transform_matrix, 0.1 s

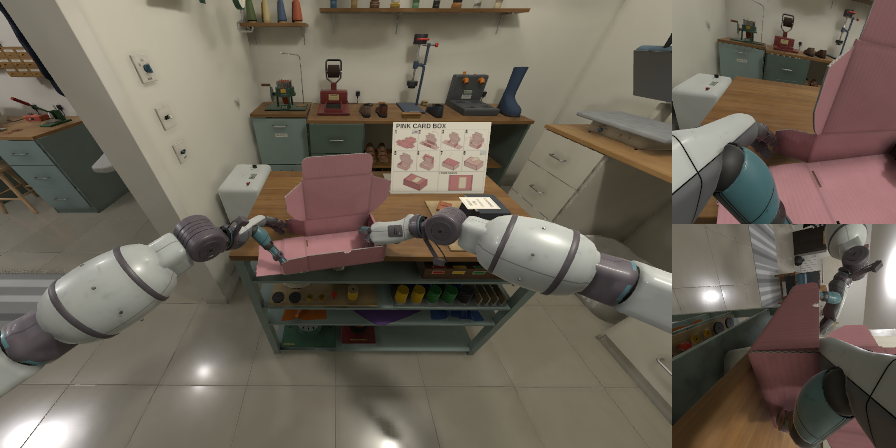R 794 -131 848, 76 14 -64, -15 99 4, 3, tips 18 50 150, 30 73 155, 6 75 152. L 736 170 856, 10 -64 -76, -98 -17 2, 119, tips 22 18 150, 27 -146 145, 6 -133 152. Base. Head 0 40. Camera 229 2 1363, 77 0 -64, 0 -100 0
right matrix: -0.635 -0.149 0.758 0.794 -0.062 0.988 0.142 -0.131 -0.770 0.043 -0.636 0.848; gripper: 0.003; thumb: 0.018 0.050 0.150; index: 0.030 0.073 0.155; middle: 0.006 0.075 0.152
left matrix: 0.141 -0.985 0.100 0.736 -0.749 -0.172 -0.640 0.170 0.647 0.016 -0.762 0.856; gripper: 0.119; thumb: 0.022 0.018 0.150; index: 0.027 -0.146 0.145; middle: 0.006 -0.133 0.152
base: 0.000 0.000 0.000
head: 0.000 0.699

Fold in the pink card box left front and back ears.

right matrix: -0.602 -0.160 0.782 0.797 -0.068 0.986 0.149 -0.133 -0.795 0.037 -0.605 0.832; gripper: 0.000; thumb: 0.025 0.076 0.139; index: 0.029 0.049 0.144; middle: 0.006 0.069 0.150
left matrix: 0.133 -0.989 0.070 0.736 -0.764 -0.147 -0.628 0.162 0.632 0.030 -0.775 0.854; thumb: 0.022 0.019 0.148; index: 0.033 -0.128 0.151; middle: 0.006 -0.135 0.151
